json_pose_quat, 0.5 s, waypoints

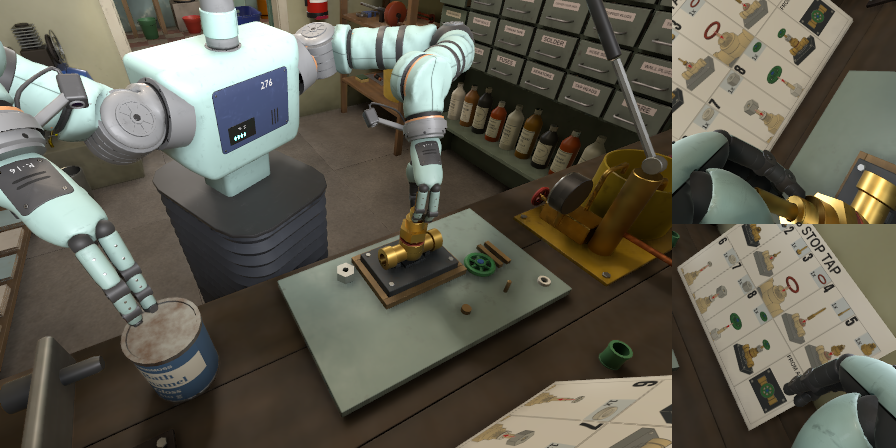R 393 -407 294, 0 0 -100, 100 0 0, 81, tips 13 -10 103, 18 89 104, 3 90 105. L 487 -5 160, -2 0 -100, -75 66 1, 14, tips 13 -25 104, 20 -52 105, 5 -52 105. Base. Camera 679 -439 533, -49 58 -66, 77 63 -2
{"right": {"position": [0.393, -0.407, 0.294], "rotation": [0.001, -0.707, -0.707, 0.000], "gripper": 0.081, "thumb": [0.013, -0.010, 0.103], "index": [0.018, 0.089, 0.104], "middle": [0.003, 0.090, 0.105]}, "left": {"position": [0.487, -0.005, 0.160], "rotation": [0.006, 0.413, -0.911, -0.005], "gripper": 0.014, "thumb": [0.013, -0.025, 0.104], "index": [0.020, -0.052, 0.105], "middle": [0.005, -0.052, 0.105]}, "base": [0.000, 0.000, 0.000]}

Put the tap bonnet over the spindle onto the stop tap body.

{"left": {"rotation": [0.005, 0.257, -0.966, -0.006], "gripper": 0.001, "thumb": [0.015, -0.045, 0.097], "index": [0.018, -0.042, 0.102], "middle": [0.005, -0.043, 0.101]}}
